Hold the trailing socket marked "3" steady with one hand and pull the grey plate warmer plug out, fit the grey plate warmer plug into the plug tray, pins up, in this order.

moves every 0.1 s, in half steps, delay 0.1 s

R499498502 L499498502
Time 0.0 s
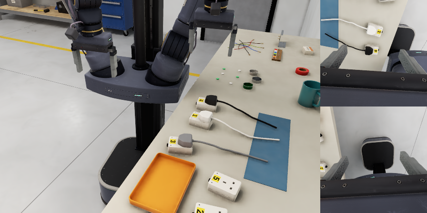C533 R446597443500600500404500529110e408528511 L536581449500600500404500529110e546523527

R503502499498496499500 L497502501500496500500
R509508497495492497496 L495508497500490500495
R519516493490482493500 L492520490500480500500
R531524487485472490496 L488532482502468501495
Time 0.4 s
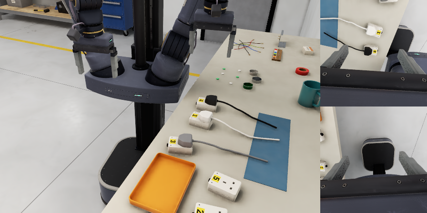C533 R448598442502600497403503522106e408528511 L535583448500600500402500521105e545523526

R542534480479464488500 L485544476502456501500
R553542475476456486496 L484552470502448501495
R557542476475452483500 L481556468502444501500
R557542476475452483496 L481558468502444501495
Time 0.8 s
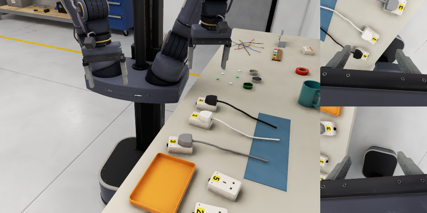C533 R459607437515598484401514490098e406530509 L532594441499600502401499485095e543522517

R557544476474452485500 L481556468502444501500
R559544477474452485496 L481556468501442503495
R559544477473450482500 L481556468501442503500
R556542478473452482496 L481556468500444500495
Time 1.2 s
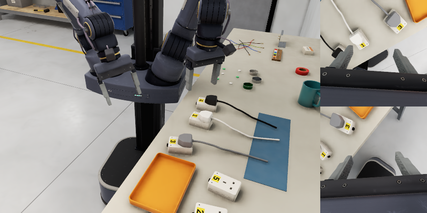C533 R473617431536590475416520450086e404535502 L528608433496600502419498442080e542523506

R558542479473450482500 L480556465502444501500
R558542479475452483496 L480556465502444501496
R558542479475452483500 L482556466502442501500
R558542481473452482496 L479556467500442500495
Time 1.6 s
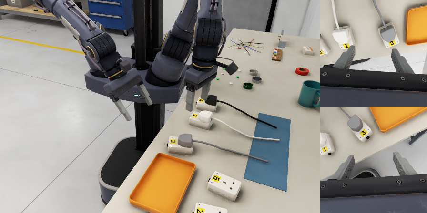C533 R484626427553581476438518424082e399547490 L524619426495600503445499417076e539525494

R558542481473452482500 L481552468499446502500
R557542483475452483496 L483550472501450503500
R552538484477456484500 L487540477502458501500
R545534487478460485500 L490530483500468500500
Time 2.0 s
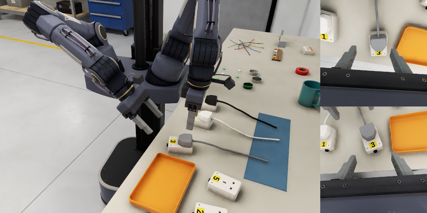C533 R496634422569570483469508405074e396568477 L521630420493600502478500402071e535529484

R536526490482468490500 L492516490500482500500
R522516496488480492500 L497506498500492500500
R513508499493488496500 L499500502
R503502499497496498500
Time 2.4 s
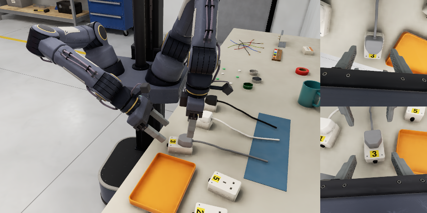C533 R502639421576564490487500401074e396581473 L520632418493600501487500401071e534530482

R501498503
hold
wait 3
R499496504 L497496505
R498496506
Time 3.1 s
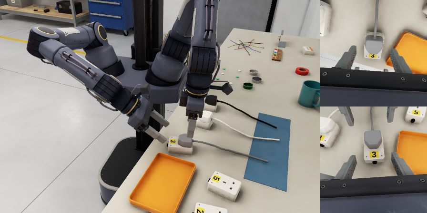C533 R502639421576564490486500401074e396581473 L520632418493600501487500401071e534530482

hold
L501498503
hold
R502500501 L499500502
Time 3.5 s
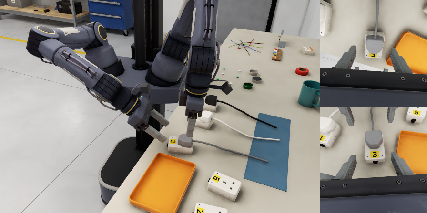C533 R502639421576564490486500401074e396581473 L520632418493600501487500401071e534530482

R507506500 L497506501
R517512500 L497514501
R529524496 L497526501
R541532494 L497534501497502501500
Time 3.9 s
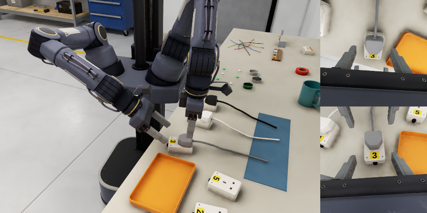C533 R505642420576564490487500401074e399583471 L520635418493600501487500401071e534531480

R548538494 L496540499
R545536494500500500495 L497538501500500500493
R537532496 L496534502
R528524497499500502494 L496526502
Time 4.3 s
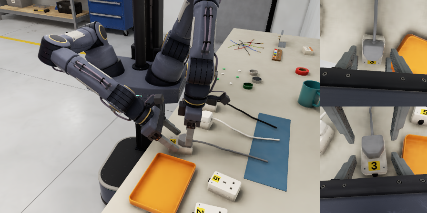C533 R514649419576564490487500401074e409589468 L519643418493600501486500401070e533533476

R517512500 L498516503
R508504503 L499508502
R502500501
L498500503
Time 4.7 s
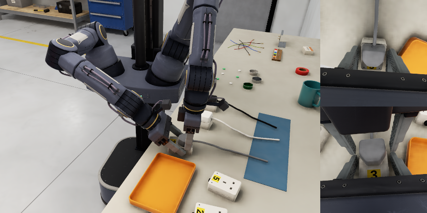C533 R517652418575565490487500401068e412590468 L519646418493600501486500401064e532534474

R499498502
R498498503498500499460 L499498502500500500460
R498498503498500499460 L499498502500500500460
R499498502500500500460 L499498502500500500460
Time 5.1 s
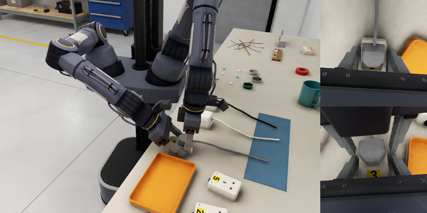C533 R517652418576565490487499401068e411591468 L519646418493600501486500401064e532534474

hold
hold
L498498503500500500460
L498498503498500499490
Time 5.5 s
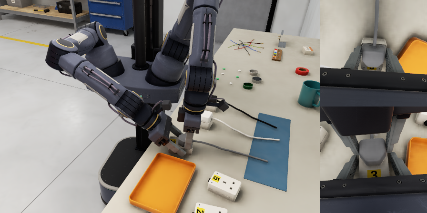C533 R517652418576565490487500401068e412591468 L519646418493600501486500401049e532534474

L498498503498500499490
R498498503500500500460 L499498502499500502490
R499498502500500500490
R499500502501500498490
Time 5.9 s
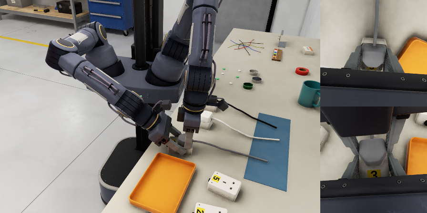C533 R517652418575565490487500401055e412590468 L519646418493600501486500401049e532534474

R498508503499500497490 L499494502500500500500
R498516503 L499490502
R498518503500500500500
hold
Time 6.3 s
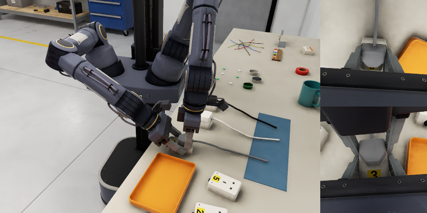C533 R517652418576564490487500401055e411591468 L519646418493600500486499401049e532534474

hold
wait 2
L499490502501500503500
L503488502502500508500
L504488501502500511500
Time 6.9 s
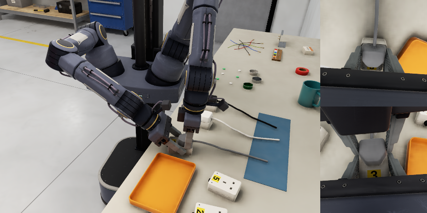C533 R517652418576564490487500401055e412591468 L519646418492600501486500401049e533535474

L498486503499500494500
R497518505 L491486503496500481500
L496488502499500497500
L504490501503500517500
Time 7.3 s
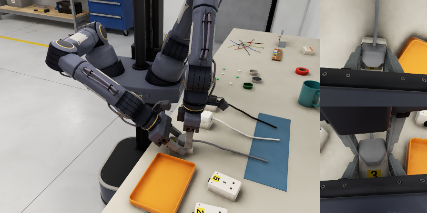C533 R517651418577563489486500401055e411591468 L519646418495600500486499401049e531534474

L503488502501500503500
L493486503497500486500
L496488502499500497500
L504490501502500516500
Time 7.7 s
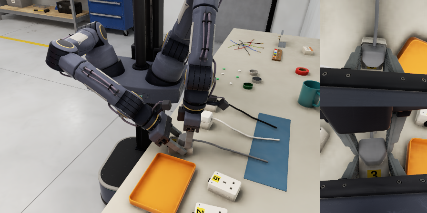C533 R517651418577563489486500401055e411591468 L519645418496600500486499401049e532534475

L501488503501500503500
L493486503497500486500
L496488502499500497500
L504490501502500516500
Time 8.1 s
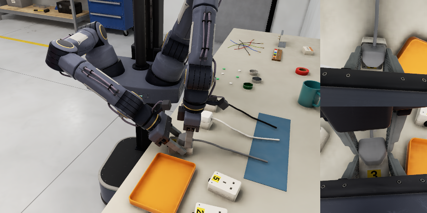C533 R517651418577563489486500401055e411591468 L519645418497600500486499401049e531534475

L501488503501500503500
L493486503497500486500
L496488502500500500500
L504490501503500517500
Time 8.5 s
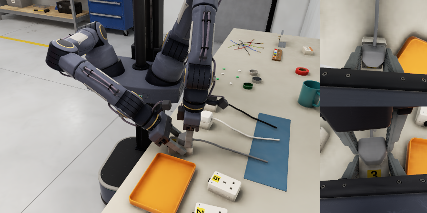C533 R517651418577563489486500401055e411591468 L519645418497600500486499401049e531533475

L503490502501500503500
L493486503498500484500
L496488502499500497500
L504492501502500518500
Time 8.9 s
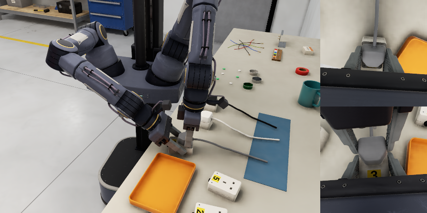C533 R517652418576564489486500401055e411591468 L519644418497600500486500401049e531533475

L501490503499500504500
L495486504498500484500
L498488503499500497500
L504492501503500517500
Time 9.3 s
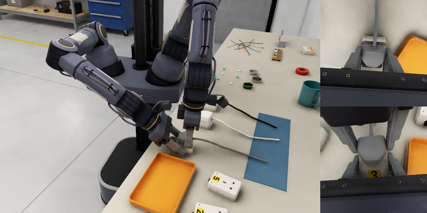C533 R517652418576564490486500401055e411591468 L519644418497600500486500401049e531533476

L502490501501500503500
L495488504498500484500
L498492503499500497500
L506496502502500516500
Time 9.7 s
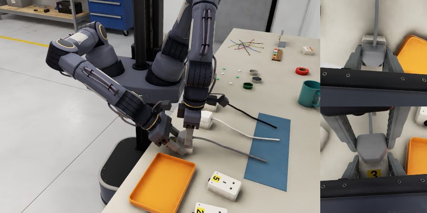C533 R517652418576564490486500401055e412591468 L519642418497600500486499401049e531533476

L501492503501500506500
L492490504497500483500
L493490503499500487500
L501494503501500506500
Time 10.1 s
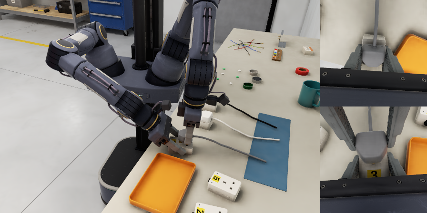C533 R517652418576564490486500401055e412591468 L519641418498600500486499401049e530532477

L504496501502500511500
hold
L499498502
hold
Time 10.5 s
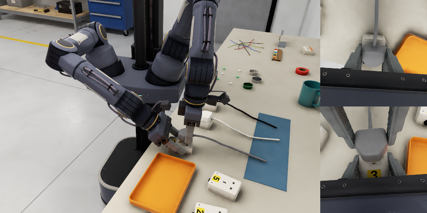C533 R517652418576564490486500401055e411591468 L519641418493600500486499401049e532532477

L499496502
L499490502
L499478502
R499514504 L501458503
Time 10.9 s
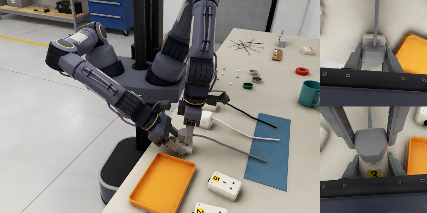C533 R517652418576564490486500401055e411591468 L519639418493600501486500401049e532532478

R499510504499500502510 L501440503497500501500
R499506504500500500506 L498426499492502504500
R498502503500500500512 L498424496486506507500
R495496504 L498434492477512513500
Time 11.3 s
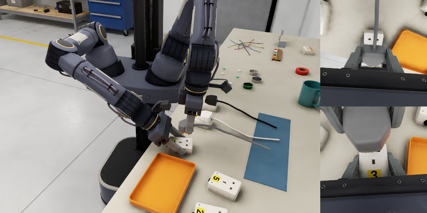C533 R517652418576564490486500401063e411591468 L519625417490599495484494401049e535527488

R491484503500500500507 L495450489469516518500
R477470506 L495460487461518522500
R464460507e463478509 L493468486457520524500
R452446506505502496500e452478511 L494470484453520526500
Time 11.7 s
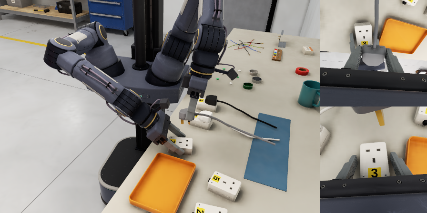C533 R514648419576564490486500401070e407587469 L518617414476594475476470408049e541524499

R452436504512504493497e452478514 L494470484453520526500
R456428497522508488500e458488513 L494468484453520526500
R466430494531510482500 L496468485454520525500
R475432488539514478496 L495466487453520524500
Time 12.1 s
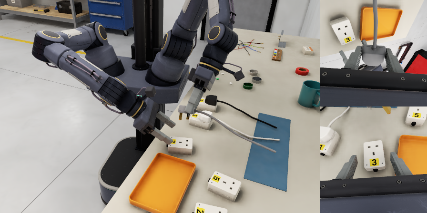C533 R504633418580559494481516403067e398585471 L517610410452572450473434430049e544524505

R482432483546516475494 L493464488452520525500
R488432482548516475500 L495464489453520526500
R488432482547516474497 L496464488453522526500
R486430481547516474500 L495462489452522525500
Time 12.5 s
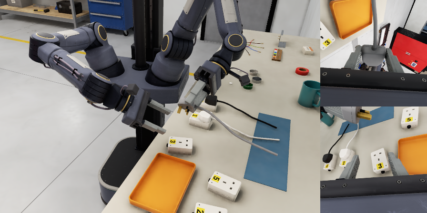C533 R501621415588547502477547415058e396587471 L516604408436547440478413456049e547526502

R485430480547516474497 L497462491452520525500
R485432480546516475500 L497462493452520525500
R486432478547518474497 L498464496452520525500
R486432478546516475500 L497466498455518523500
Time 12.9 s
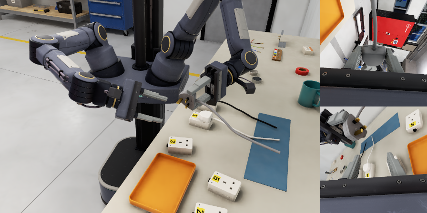C533 R498605409596527503480579442052e396588471 L516596405420508441493400495049e552532492

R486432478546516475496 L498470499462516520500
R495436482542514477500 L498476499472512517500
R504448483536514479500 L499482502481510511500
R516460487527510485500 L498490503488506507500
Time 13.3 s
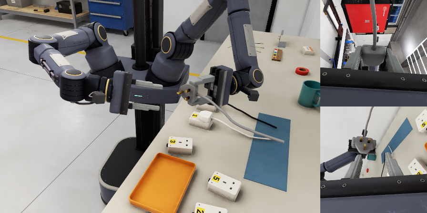C533 R497593405599513499488594469048e396587471 L516591405415487449505401516049e557539484

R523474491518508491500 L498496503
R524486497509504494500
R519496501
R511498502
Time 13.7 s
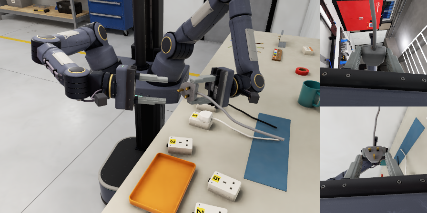C533 R501589403600506496493598481048e399587470 L516591405415484451507402519049e557540483

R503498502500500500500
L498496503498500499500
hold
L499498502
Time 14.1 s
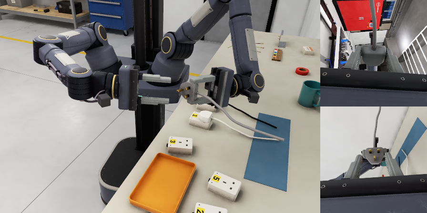C533 R502589402600506496493598481048e400587470 L516590405414484451507402520049e557539484

hold
hold
R505498503
R513500502
R526500501
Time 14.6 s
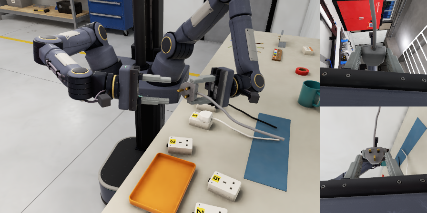C533 R503589403600506496493598481048e401587470 L516591405414484451507402520049e557540483

R539502500498500499493
R544500499
R543502500500500500492
R531500501
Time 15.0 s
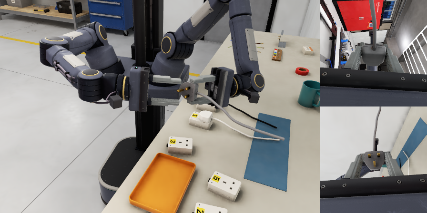C533 R513590402600506496493598481040e409588469 L516591405414484451507402520049e557540483

R518498502
R508498503
hold
hold
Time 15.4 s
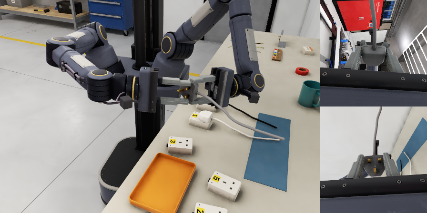C533 R515590402600506496493598481040e411588468 L516591405414484451507402520049e557540483

R498498503498502499460
hold
R498498503500500500500
hold
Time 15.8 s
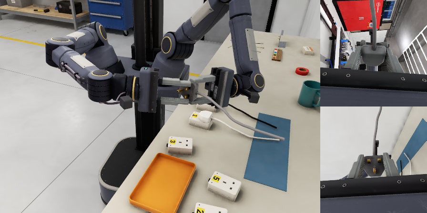C533 R515590402600506495493598480028e411588468 L516590405414484451507402520049e557540483

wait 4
L499498504500500500517
hold
hold
hold
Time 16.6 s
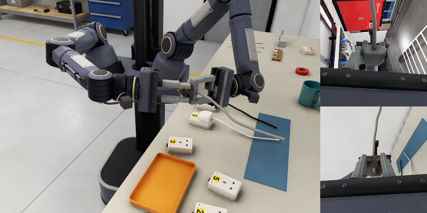C533 R515590402600506495493598481028e411588468 L516590405415484450507402519055e557540483

hold
hold
L501498503
L509500508
R499500502498502503500 L522502517
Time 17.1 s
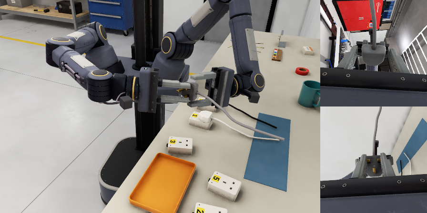C533 R515590402600506495493598481028e411588468 L517591405415484451507402519066e557540484

R497508501494504508500 L543500526
R495514497492508516500 L559494535
R491524489487514527500 L572484536
R488534485483518537500 L575474536
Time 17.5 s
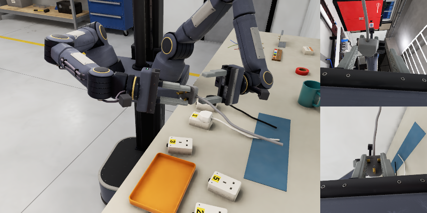C533 R515594400598517489481595475028e410584469 L529590411415484450507402519066e559539487

R487542484481522543500 L565468529
R483546482479524546500e508438517 L549466521
R482544480478524548500 L530474513
R480544479478524548500 L519484508
